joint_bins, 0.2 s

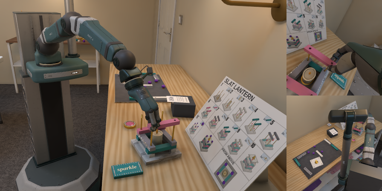R joints -8 59 51 32 22, 829 136 152, 2 23 -97, 99 -16 -2, 17, tips 15 32 124, 21 64 125, 4 63 125. Torso joints 615. Base. Camera 1353 -296 545, -74 55 -39, 58 81 5

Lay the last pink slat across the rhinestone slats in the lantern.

128 128 129 128 128 5 128 128 128 128 128 128 128 128 128 128 128 128 128
